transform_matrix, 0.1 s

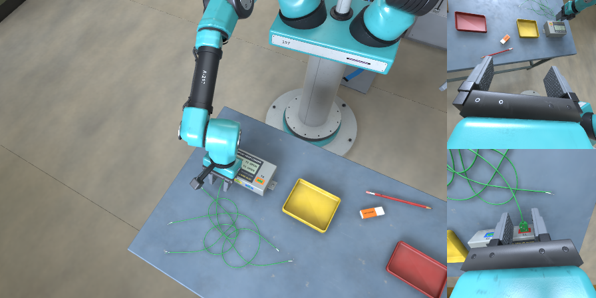R 834 -130 44, 25 -3 -97, -10 -100 0, 36. L 530 358 280, 70 -44 -57, -42 -89 17, 94. Camera 1135 96 932, -40 -26 -88, -41 91 -8
right matrix: 0.962 -0.100 0.254 0.834 -0.096 -0.995 -0.025 -0.130 0.255 0.000 -0.967 0.044; gripper: 0.036
left matrix: 0.579 -0.425 0.696 0.530 -0.123 -0.889 -0.440 0.358 0.806 0.169 -0.568 0.280; gripper: 0.094

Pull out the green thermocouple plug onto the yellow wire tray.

right matrix: 0.962 -0.100 0.255 0.831 -0.097 -0.995 -0.025 -0.130 0.256 0.000 -0.967 0.033
left matrix: 0.579 -0.425 0.696 0.530 -0.123 -0.889 -0.440 0.358 0.806 0.169 -0.567 0.280
